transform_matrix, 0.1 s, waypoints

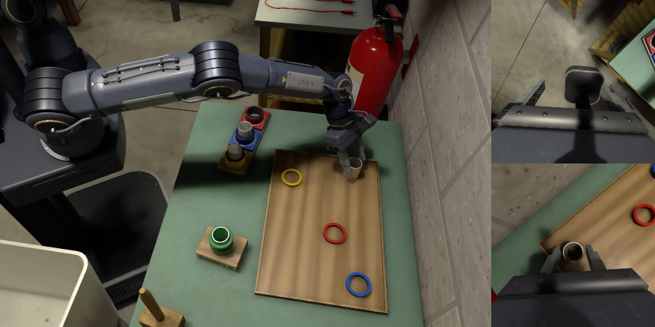R 684 -458 61, 17 -47 -87, -94 -34 -1, 49. L 416 158 243, 0 0 -100, 0 -100 0, 110. Base. Camera 168 -881 870, 25 54 -80, 90 -43 -1
right matrix: 0.288 -0.942 0.172 0.684 -0.816 -0.336 -0.470 -0.458 0.501 -0.005 -0.866 0.061; gripper: 0.049
left matrix: 1.000 0.000 -0.002 0.416 0.000 -1.000 0.000 0.158 -0.002 0.000 -1.000 0.243; gripper: 0.110
base: 0.000 0.000 0.000

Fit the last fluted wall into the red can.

right matrix: 0.284 -0.944 0.169 0.684 -0.819 -0.330 -0.470 -0.458 0.499 -0.005 -0.867 0.061; gripper: 0.035
left matrix: 1.000 0.000 -0.001 0.416 0.000 -1.000 0.000 0.159 -0.001 0.000 -1.000 0.243
